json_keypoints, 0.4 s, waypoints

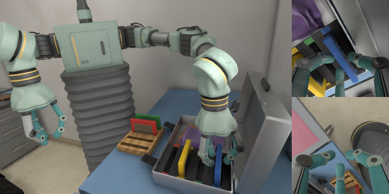R 492 -154 977, -1 0 -100, -96 28 1, 22, tips 0 -19 146, 16 10 147, -17 9 147. L 646 264 877, 4 4 -100, 67 74 6, 28, tips 0 25 147, 17 -11 146, -17 -11 145. Base. Camera 943 16 1204, -91 23 -35, 29 95 -11
{"right": {"points": [493.0, -154.2, 1096.7, 512.7, -160.1, 976.6, 472.1, -148.0, 976.8], "thumb": [0.0, -19.3, 146.4], "index": [16.5, 9.8, 146.6], "middle": [-16.5, 9.4, 146.6]}, "left": {"points": [640.5, 259.0, 996.3, 661.9, 282.0, 878.0, 629.7, 246.5, 875.1], "thumb": [0.0, 24.5, 146.6], "index": [17.5, -11.3, 145.6], "middle": [-17.4, -11.2, 145.4]}, "base": [0.0, 0.0, 0.000]}

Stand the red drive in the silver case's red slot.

{"right": {"points": [493.2, -154.0, 1096.6, 512.9, -159.4, 976.5, 472.0, -148.4, 976.8], "thumb": [0.0, -19.9, 146.5], "index": [16.9, 10.0, 146.9], "middle": [-17.1, 10.1, 146.7]}, "left": {"points": [639.2, 258.5, 1001.2, 662.4, 283.2, 883.0, 626.2, 244.1, 879.8], "thumb": [0.0, 25.3, 146.4], "index": [21.8, -12.9, 146.6], "middle": [-21.9, -12.9, 147.0]}}
